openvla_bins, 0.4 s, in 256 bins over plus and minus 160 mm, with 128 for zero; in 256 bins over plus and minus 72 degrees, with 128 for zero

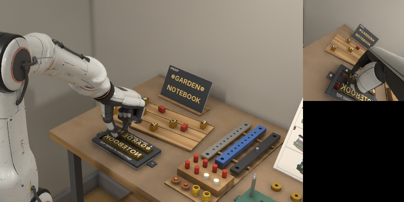R -96 90 1451, 0 84 54, 68 -40 62, 8, tips 22 46 176, 22 86 178, 9 64 89, -15 61 79, -31 59 72. Base. Camera 870, 3 -86 -52

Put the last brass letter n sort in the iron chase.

130 131 128 128 128 128 0 127 118 130 126 138 131 128 128 128 128 128 128 128 128 128 128 128 128
